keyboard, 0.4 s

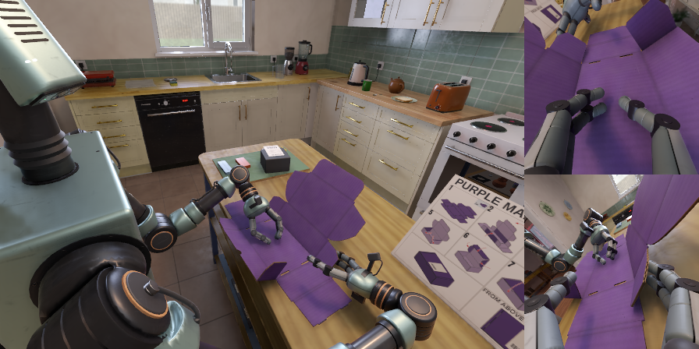R 189 560 477, -64 14 76, 72 47 52, 98, tips 0 -59 145, 12 55 147, -12 58 147. L 50 602 596, 49 55 -67, -87 25 -43, 18, tips 0 19 145, 12 -18 147, -12 -14 145. Base. Camera 1473, 1 52 85, 100 -3 0

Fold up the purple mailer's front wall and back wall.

R> a27 r29 w13 k17 e14 j12 x1 index 0 2 0 L> z15 thumb 0 -1 0 middle 0 -2 1
